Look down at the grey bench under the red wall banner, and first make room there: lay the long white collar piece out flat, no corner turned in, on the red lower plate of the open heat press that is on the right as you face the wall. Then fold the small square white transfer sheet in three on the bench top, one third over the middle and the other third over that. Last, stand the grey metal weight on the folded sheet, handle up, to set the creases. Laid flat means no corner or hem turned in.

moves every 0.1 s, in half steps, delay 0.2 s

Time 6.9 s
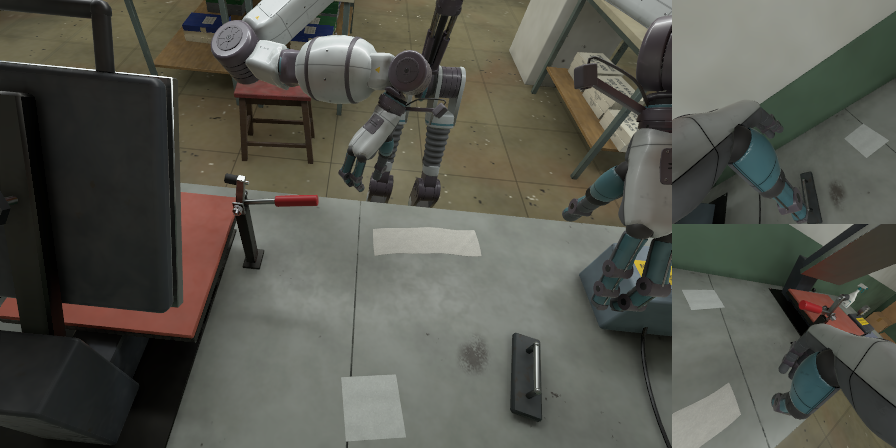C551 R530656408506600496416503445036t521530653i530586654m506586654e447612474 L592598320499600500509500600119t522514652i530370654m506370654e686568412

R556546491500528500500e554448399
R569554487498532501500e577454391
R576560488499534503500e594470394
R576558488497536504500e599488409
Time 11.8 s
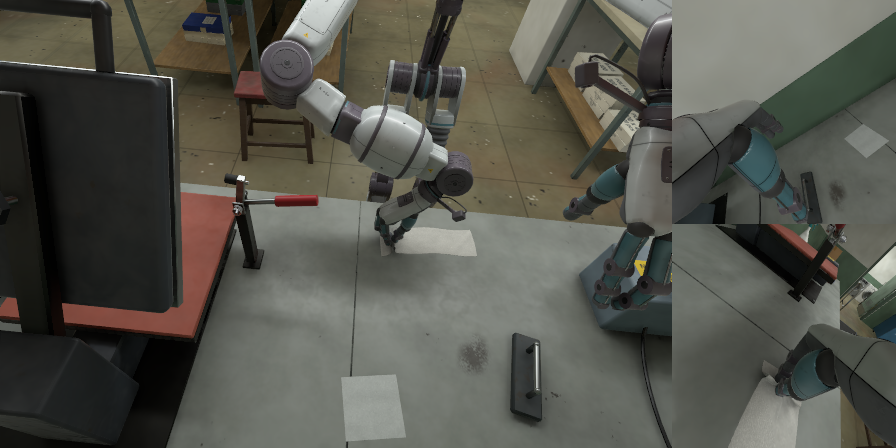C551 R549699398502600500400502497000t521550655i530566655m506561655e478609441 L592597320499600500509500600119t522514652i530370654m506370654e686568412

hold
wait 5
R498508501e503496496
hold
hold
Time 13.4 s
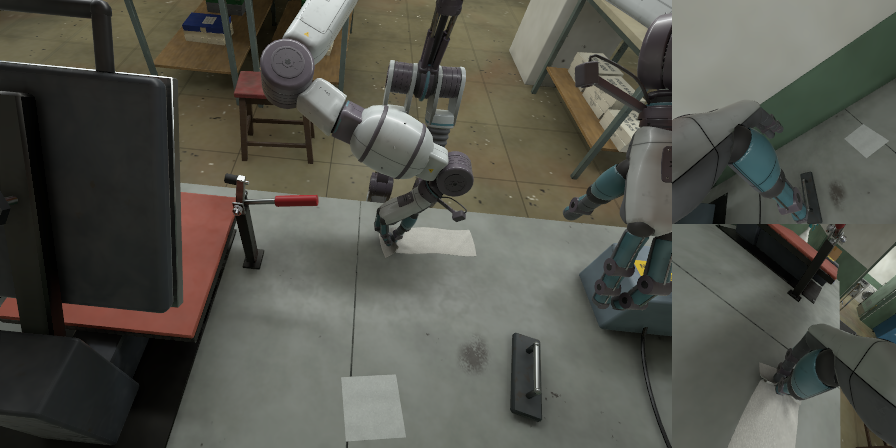C551 R549699398502600500400502497000t522551654i533565655m507562655e479608440 L592597320499600500509500600119t522514652i530370654m506370654e686568412

R528444498501494497500
R541428498500490496500e510470480
R555418499501488493500e514464473
R556408498500486491500e512462474
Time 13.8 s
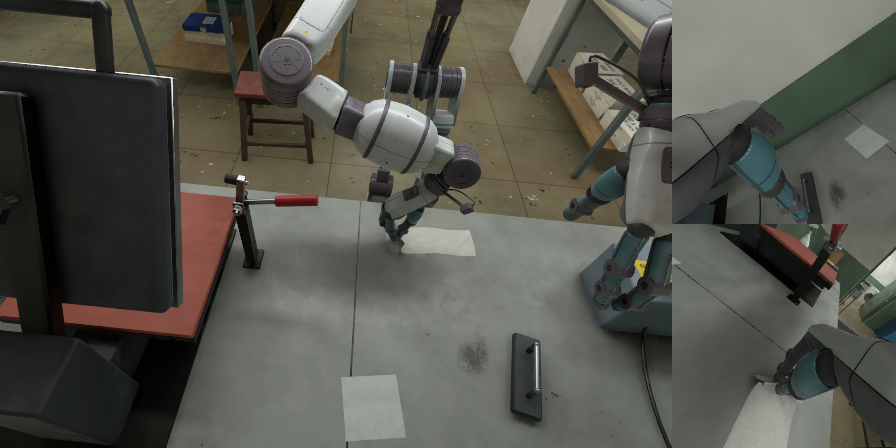C551 R555689398503600500400503493000t522551654i533565655m507562655e479605438 L592597319499600500509500600119t522514652i530370654m506370654e686568412

R543400497499484489500e499438474
R529394500497482488500e484414476
R513388500496482486500e474396482
R503388505496484486500e463396493
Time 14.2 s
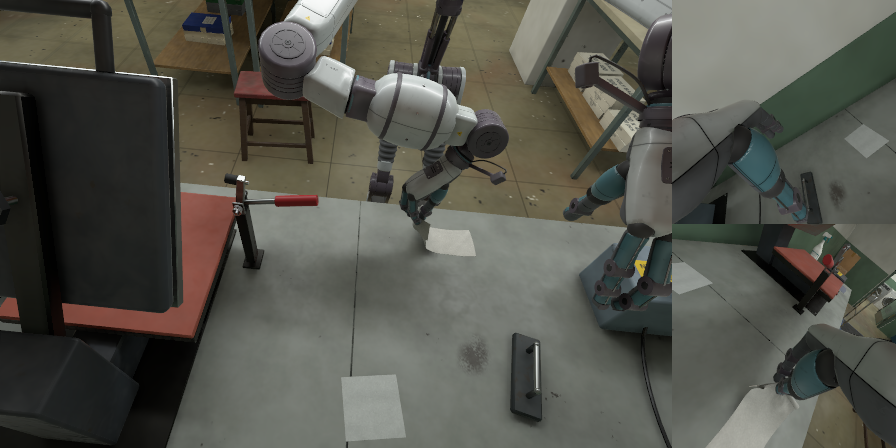C551 R564671397509600499402509484000t521551654i533565655m507562655e480597434 L592597319499600500509500600119t522514652i530370654m506370654e686568412

R489388505498484487500e451410508
R473392504498484487500e439428526
R450402506499486489500e421442544
R430412507501488488500e413448559
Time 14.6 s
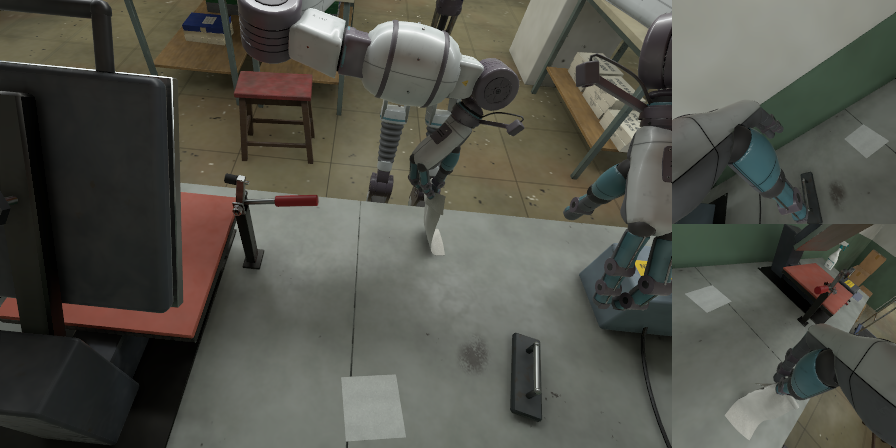C551 R563644398520598498406518470000t521551654i533564655m507562655e469573434 L592597320499600500509500600119t522514652i530370654m506370654e686568412

R412428511503492492500e406456573
R401440511504494494500e409462583
R398448513505494496500e412468590
R397454511505494496500e418472594
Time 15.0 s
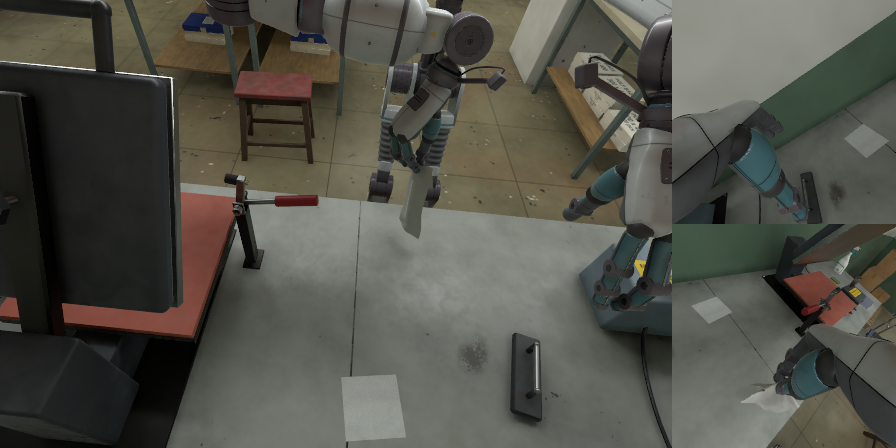C551 R546628401526597500410524464000t521551654i533564655m507562655e450563448 L592597319499600500509500600119t522514652i530370654m506370654e686568412

R397454511505496496500e425474598
R395452512505496496500e431476601
R395452512505496497500e437478601
R395454512505494497500e447482598
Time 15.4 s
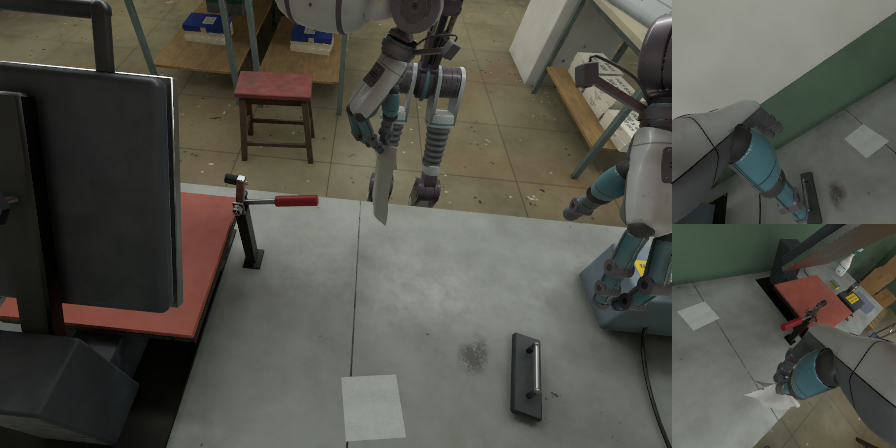C551 R524618403529596504412528461000t521551654i533565655m507562655e434558469 L592597319499600500509500600119t522514652i530370654m506370654e686568412

R397452511503494496500e452484600
R397454511503496496500e459488597
R400456512503496496500e468492591
R408458511505496497500e473492579
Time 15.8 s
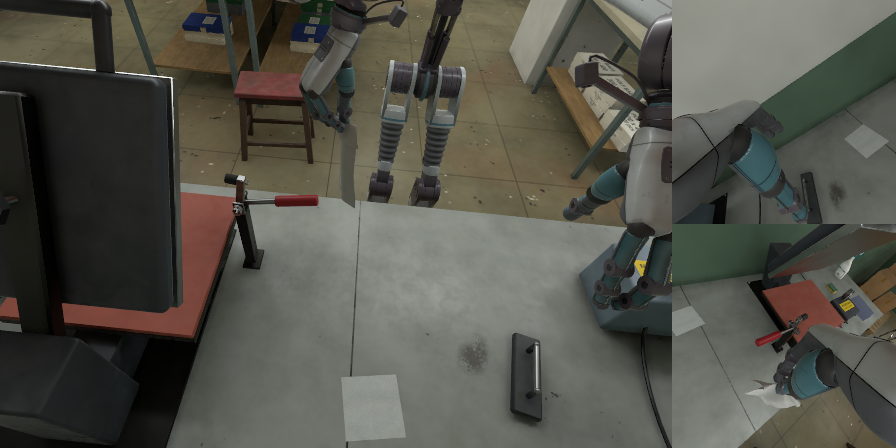C551 R503608406531595507414531459000t521551654i533565655m507562655e424554490 L592598320499600500509500600119t522514652i530370654m506370654e686569412

R425466509504496498500
R447476505
R471488500
R491496500
